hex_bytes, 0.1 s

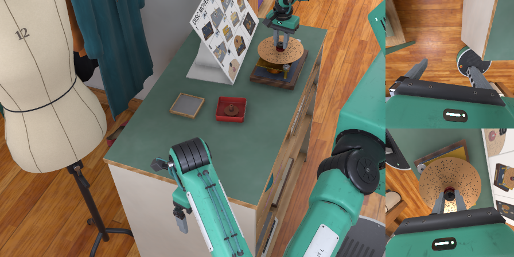R 233 1089 1403, 0 100 0, -84 0 54, 26. L -72 985 633, 0 100 0, 57 0 82, 110. Base. Camera 1209, -6 73 68, 100 9 0

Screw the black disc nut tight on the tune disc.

80080080080A7FD961A16800800800800800800000800800800
